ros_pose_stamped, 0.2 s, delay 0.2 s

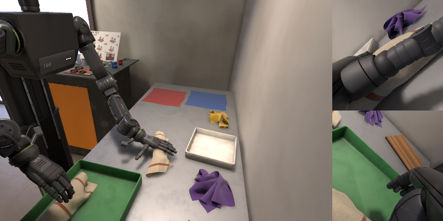R 375 -376 933, -5 0 -100, 100 0 -5, 81, tips 12 -11 103, 18 86 105, 3 89 105, -11 90 102, -24 88 86. L 566 -31 793, 32 0 -95, -95 0 -32, 81, tips 103 -1 27, 22 -119 82, 4 -129 85, -15 -120 84, -32 -104 71. Base. Camera 755 -643 1383, -22 85 -48, 97 26 3
right_pose: {position: {x: 0.3753, y: -0.3764, z: 0.9326}, orientation: {x: -0.706, y: -0.708, z: 0.016, w: 0.019}}
right_gripper: {position: 0.0806}
right_thumb: {thumb_x: 0.0125, thumb_y: -0.0109, thumb_z: 0.1031}
right_index: {index_x: 0.0175, index_y: 0.0856, index_z: 0.1053}
right_middle: {middle_x: 0.0033, middle_y: 0.0895, middle_z: 0.1054}
right_ring: {ring_x: -0.0108, ring_y: 0.0901, ring_z: 0.1022}
right_little: {little_x: -0.0238, little_y: 0.0881, little_z: 0.0856}
left_pose: {position: {x: 0.5662, y: -0.0310, z: 0.7932}, orientation: {x: -0.699, y: 0.696, z: -0.117, w: 0.115}}
left_gripper: {position: 0.0806}
left_thumb: {thumb_x: 0.1026, thumb_y: -0.0012, thumb_z: 0.0269}
left_index: {index_x: 0.0215, index_y: -0.1192, index_z: 0.0825}
left_middle: {middle_x: 0.0036, middle_y: -0.1290, middle_z: 0.0853}
left_ring: {ring_x: -0.0145, ring_y: -0.1199, ring_z: 0.0837}
left_little: {little_x: -0.0322, little_y: -0.1036, little_z: 0.0710}
base: {forward: 0.0000, left: 0.0000, turn_left: 0.000}

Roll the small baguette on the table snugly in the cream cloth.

right_pose: {position: {x: 0.3756, y: -0.3763, z: 0.9323}, orientation: {x: -0.706, y: -0.708, z: 0.017, w: 0.019}}
right_thumb: {thumb_x: 0.0123, thumb_y: -0.0110, thumb_z: 0.1032}
right_index: {index_x: 0.0178, index_y: 0.0891, index_z: 0.1038}
right_middle: {middle_x: 0.0034, middle_y: 0.0896, middle_z: 0.1053}
right_ring: {ring_x: -0.0108, ring_y: 0.0903, ring_z: 0.1022}
right_little: {little_x: -0.0238, little_y: 0.0882, little_z: 0.0857}
left_pose: {position: {x: 0.5854, y: -0.0302, z: 0.7850}, orientation: {x: -0.702, y: 0.700, z: -0.093, w: 0.095}}
left_thumb: {thumb_x: 0.1022, thumb_y: -0.0003, thumb_z: 0.0268}
left_index: {index_x: 0.0219, index_y: -0.1183, index_z: 0.0843}
left_middle: {middle_x: 0.0037, middle_y: -0.1284, middle_z: 0.0858}
left_ring: {ring_x: -0.0145, ring_y: -0.1198, ring_z: 0.0838}
left_little: {little_x: -0.0322, little_y: -0.1032, little_z: 0.0716}
base: {forward: 0.0000, left: -0.0001, turn_left: 0.000}
